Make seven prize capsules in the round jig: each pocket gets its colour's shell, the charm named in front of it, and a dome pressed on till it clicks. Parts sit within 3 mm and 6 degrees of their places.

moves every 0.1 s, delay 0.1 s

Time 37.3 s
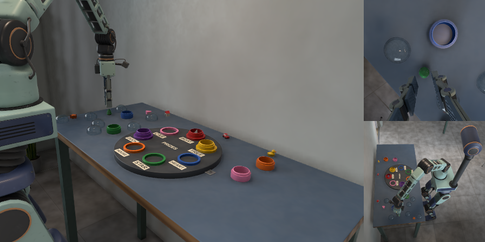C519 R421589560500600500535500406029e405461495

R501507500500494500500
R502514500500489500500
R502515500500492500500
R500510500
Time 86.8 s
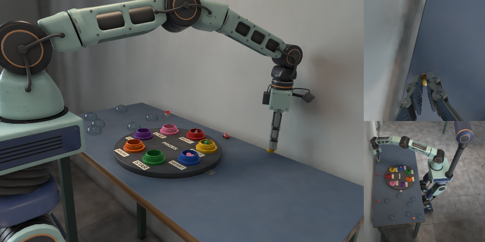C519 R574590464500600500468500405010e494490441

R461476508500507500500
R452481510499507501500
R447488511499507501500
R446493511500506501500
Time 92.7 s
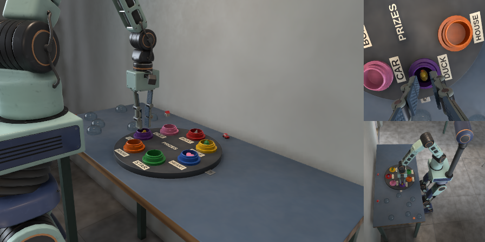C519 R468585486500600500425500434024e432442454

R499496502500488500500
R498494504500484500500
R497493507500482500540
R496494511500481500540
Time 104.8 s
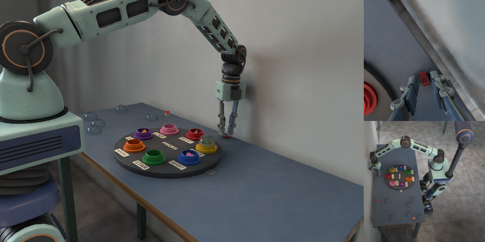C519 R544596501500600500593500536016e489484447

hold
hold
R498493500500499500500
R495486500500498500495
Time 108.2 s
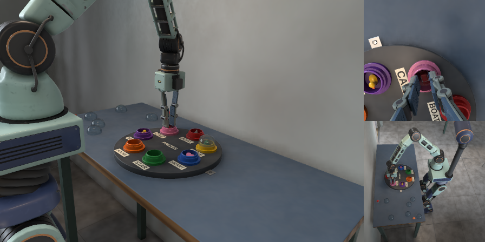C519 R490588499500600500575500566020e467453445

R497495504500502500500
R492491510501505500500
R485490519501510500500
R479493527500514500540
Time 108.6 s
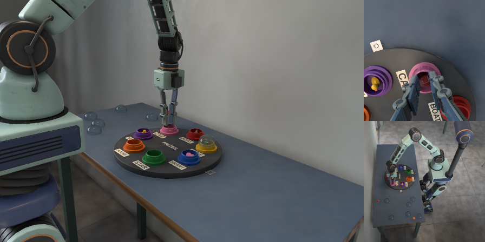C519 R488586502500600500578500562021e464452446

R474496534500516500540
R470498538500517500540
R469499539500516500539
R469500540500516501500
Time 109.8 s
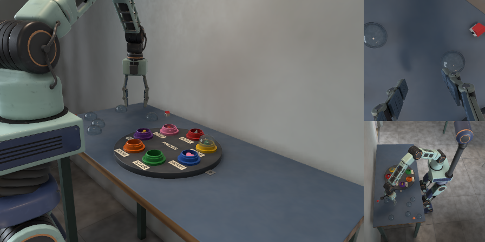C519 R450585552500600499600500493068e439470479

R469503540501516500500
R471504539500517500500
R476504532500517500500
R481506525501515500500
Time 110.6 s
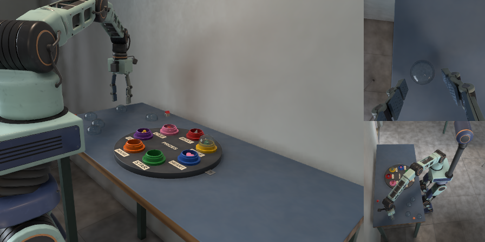C519 R432589575500600499589500454068e426492492

R500500500
hold
R500501501500501500500
R500505501500506500500
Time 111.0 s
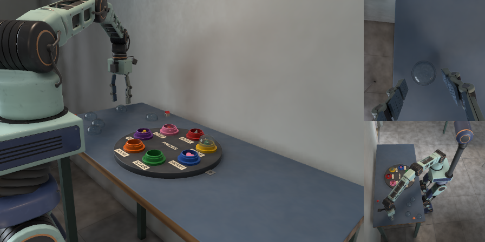C519 R432589575500600500588500453068e426492492

R499511501500511500500
R499516500500508500500
R500517500
R500515500
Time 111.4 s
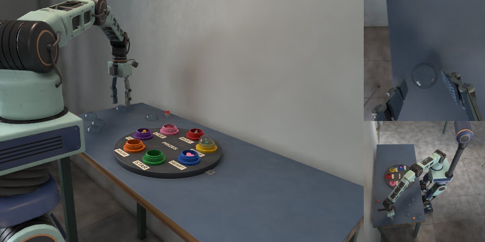C519 R432594575500600500583500444068e426496493

R500511500501500500474
R500506500
R501502500500500500500
hold
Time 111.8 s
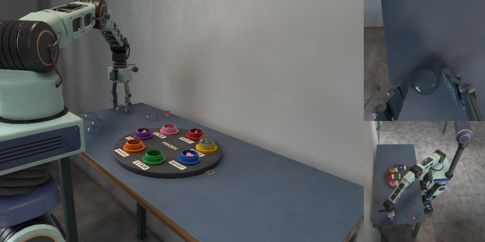C519 R432598575500600500583500444068e426497493

R500501500
hold
hold
hold
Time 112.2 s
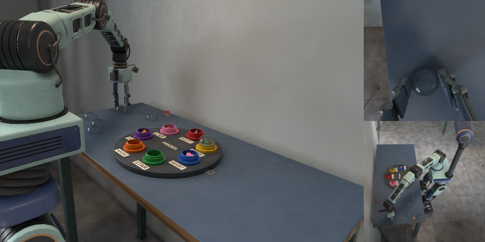C519 R432598575500600500583500444052e426497493

hold
hold
R502494497
R505487493
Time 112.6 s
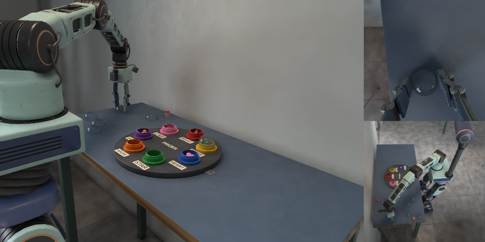C519 R432598575500600500583500444049e426496493

R513483484500501500490
R519484475
R526486467
R529488462500501500500
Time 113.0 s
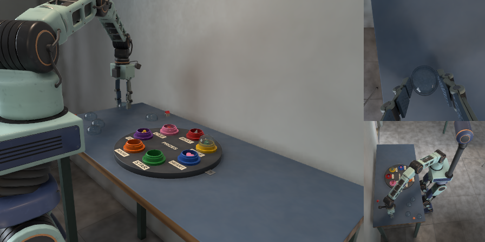C519 R439592567500600501583500444049e431480487

R531492460
R532494459499501500500
R532495459
R532495458499501500500
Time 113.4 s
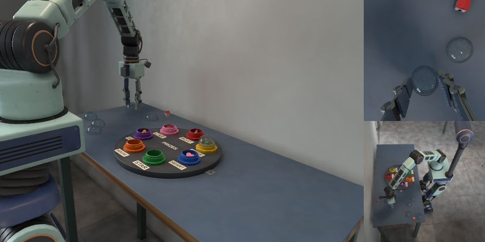C519 R452588550500600501582501443049e438466477

R531496459499502500500
R531496460
R531496460
R531496460499501500500
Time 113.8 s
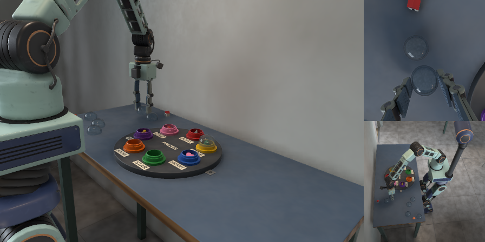C519 R467586529500600501581501441049e445457467

R531496459
R532496460
R533497459499501500500
R531498460499502500500
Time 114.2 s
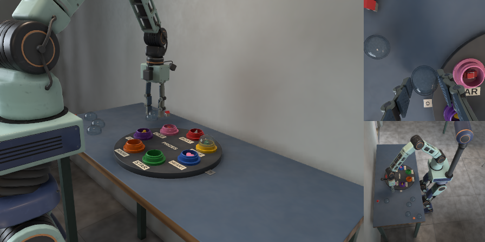C519 R479584514500600500580500440049e452452457

R525500467
R520502474500501499500
R513503484
R507504490
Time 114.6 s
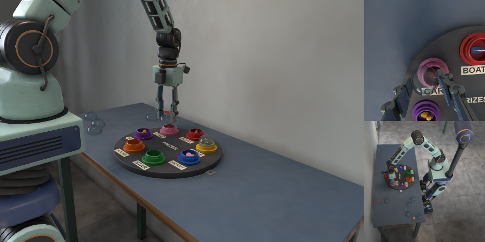C519 R490585501500600500579500438049e456450451

R503503497
hold
R500500500
hold
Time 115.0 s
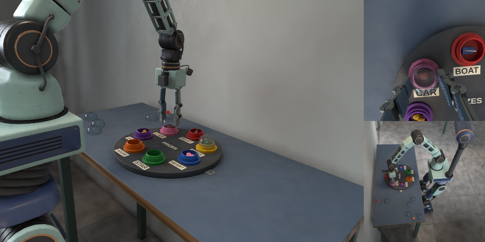C519 R491586499500600500579500438051e456450451

R500500500
R500503500499500500500
R500506500
R500506501499500500500
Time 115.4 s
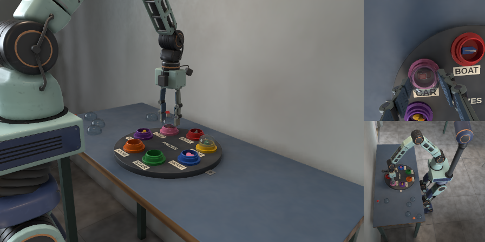C519 R491587499500600499579499438052e456451452

R500503501
hold
hold
hold
R500501500
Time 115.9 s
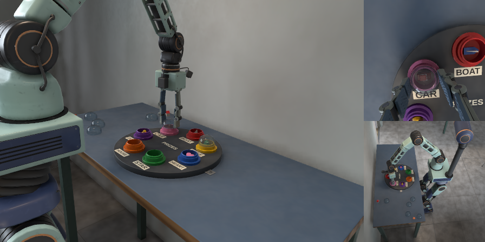C519 R491588499500600499579499438052e456451453

R500502500
R500503500
hold
hold
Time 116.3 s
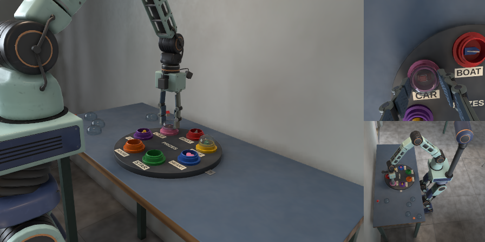C519 R491589499500600499579499438052e457452453

R500503500501500500500
R500506500
R500507500
R500508500
R500508500500500500500
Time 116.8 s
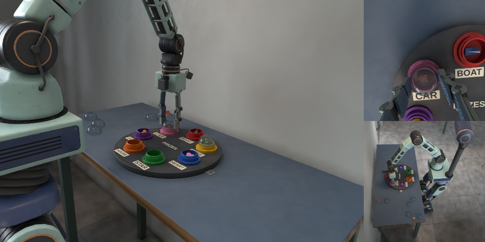C519 R491589499500600500579500439052e458452453

hold
R500505500
R500502500500500500510
R500500500
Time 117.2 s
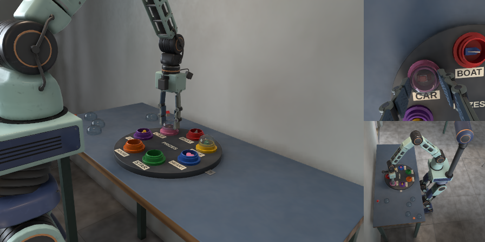C519 R491589499500600500579500439053e457452453

hold
hold
hold
hold
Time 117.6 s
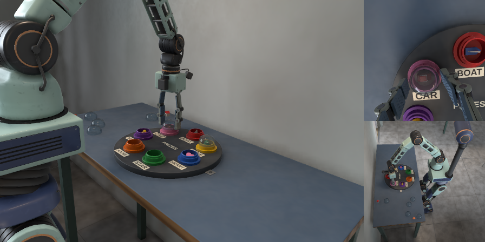C519 R491589499500600500579500439063e457452452

R500492501
R499484502
R496475507500501500500
R493473515500501500505
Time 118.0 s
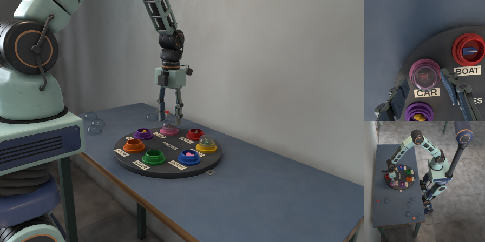C519 R490581501500600500578500438063e455449450

R488481528499501500500
R484495539
R482505545500501500500
R481509545
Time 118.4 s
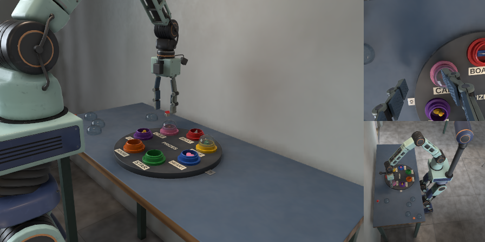C519 R484579516500600500578500437068e451451457

R481510544500502500500
R481510545
R481511546501501500500
R481511544
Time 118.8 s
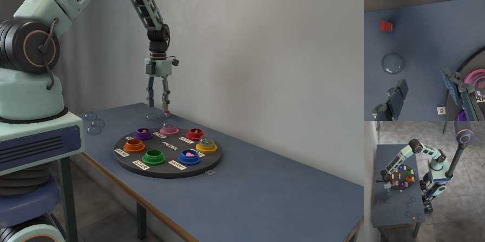C519 R475584538500600499576499435068e448462470

R485511536501501500500
R489511527
R494510515501501500500
R497508508
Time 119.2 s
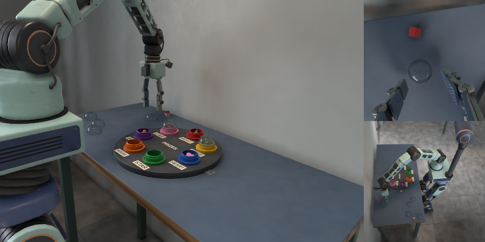C519 R471588547500600499575499434068e446471477

R499504503
hold
R500500500
hold
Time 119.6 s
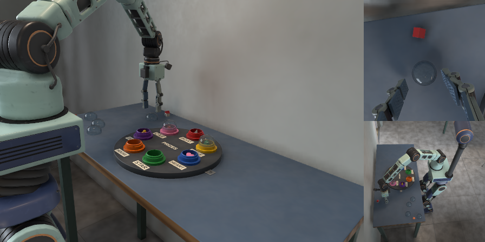C519 R470589548500600500575500434068e446472478

R500501500
R500506500500502501500
R500511500500504501500
R501515500500503500500
R500517500
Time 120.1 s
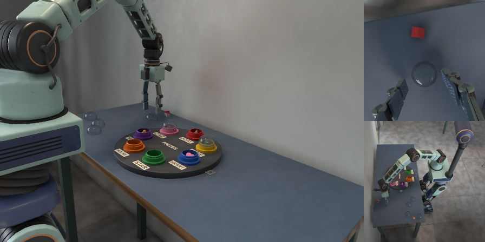C519 R470592548500600500573500432068e446474479

R500516500
R500512500500500500475
R500506500
R500502500
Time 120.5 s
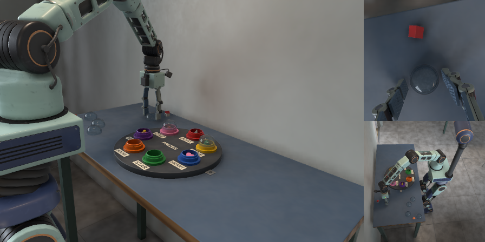C519 R470598548500600500573500432063e447477480

hold
hold
hold
hold
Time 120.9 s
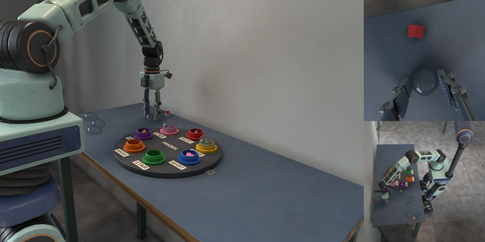C519 R470598548500600500573500432050e447477480

hold
hold
R501493499500500500490
R503485497
R507477490
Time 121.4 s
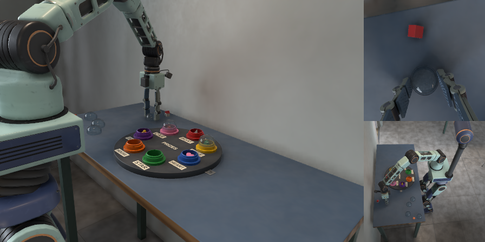C519 R471596548500600500573500432050e447475479

R512473482
R519473474500501500500
R525476467
R528482463
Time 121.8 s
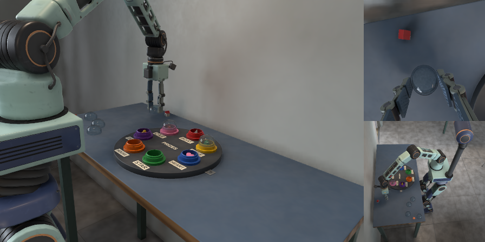C519 R477585539500600501572500431049e449464470

R530486461e515481475
R530490460e515484475
R529492460499501500500e513486476
R529493461e511488478
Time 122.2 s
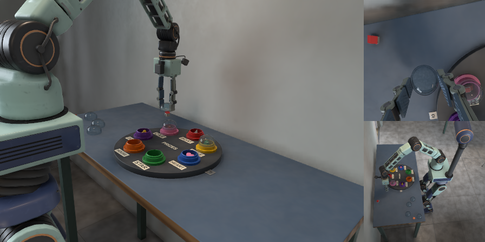C519 R490580522500600501572501431049e455456459

R530493461
R530495460
R530497460
R530502460
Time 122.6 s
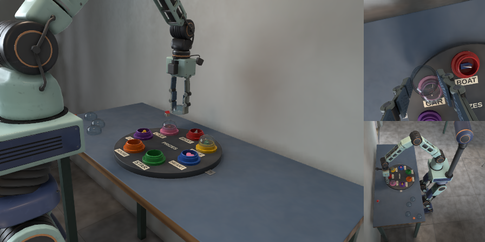C519 R503577505500600500572500430049e460452450

R529507463
R522514471500501500500
R514518481
R507516491
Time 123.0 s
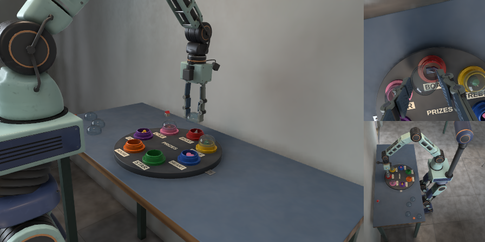C519 R514581490499600501571501430049e466453445

R502511497
R500506499
hold
hold
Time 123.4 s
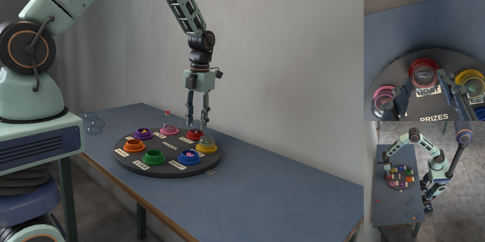C519 R515585489500600500571500430052e468454445

hold
hold
R500504501500500499500
R500508501
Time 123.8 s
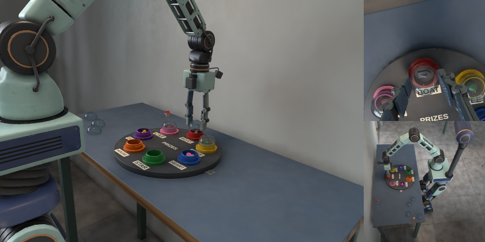C519 R515586489500600500571500430053e468455446

R500507501500500499500
R501504500
hold
hold
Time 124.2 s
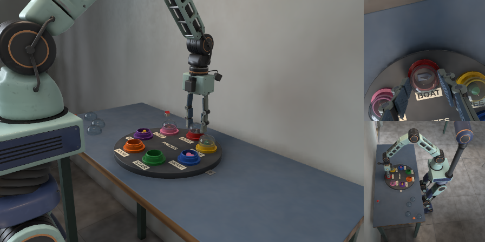C519 R515588489501600500571499430053e468455446

hold
hold
R500500500500500501500
hold
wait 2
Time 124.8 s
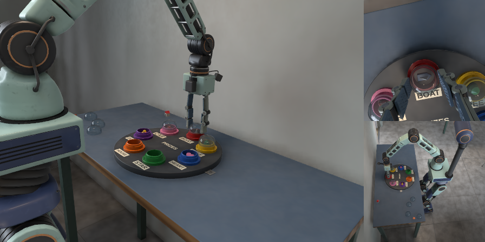C519 R515588489500600500571500430053e468456446

R500500500501500500500
R500500500501500501500
R500500500501500501500
hold
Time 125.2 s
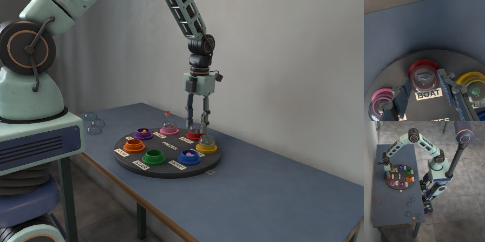C519 R515588489499600501571502430053e469456445

hold
hold
R500500500499500500500
hold
R500500500499500500500
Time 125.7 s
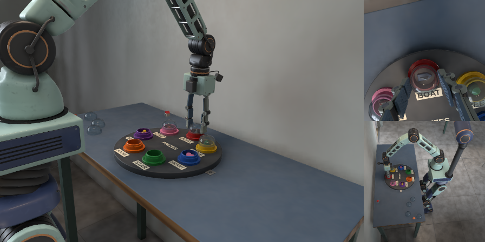C519 R515588489499600501571501430053e469456446

hold
hold
R500501500
R500502500
R500502500
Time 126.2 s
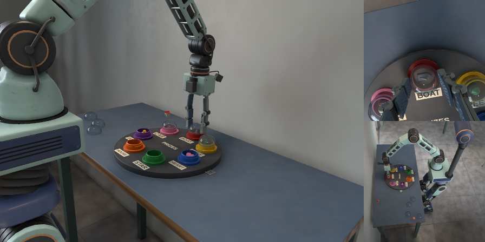C519 R515588489499600500571501430053e469456446

R500502500
hold
hold
R500503500
R500505501500500499500
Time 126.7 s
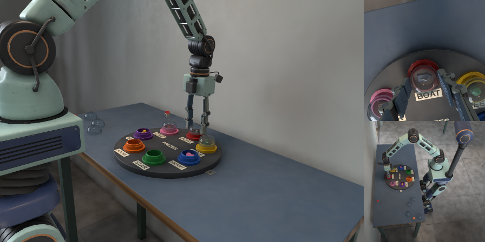C519 R515589489499600500571501430053e469457446

R500507501
R500508500
R500508500
hold
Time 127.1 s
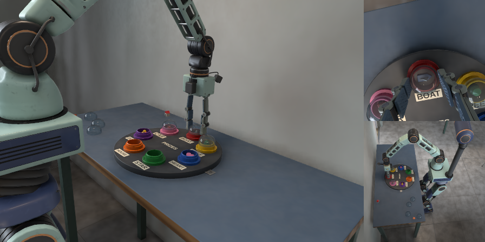C519 R515589489500600500571500430053e469457447

R500505500
R500501500500500500510
R500500500500500500509
hold
R500499500
